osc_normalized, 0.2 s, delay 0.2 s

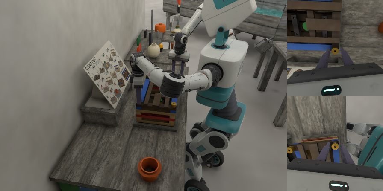R 308 6 188, 0 0 -100, -99 -13 0, 44. L 379 378 188, 0 0 -100, -52 85 0, 44. Base. Camera -157 1178 900, 43 -69 -58, -85 -53 -1

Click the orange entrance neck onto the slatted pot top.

[-0.013, -0.097, 0.084, 0.000, 0.000, 0.000, 0.31, -0.082, 0.101, 0.072, 0.001, -0.001, 0.041, 0.31, 0.000, 0.000, 0.000]
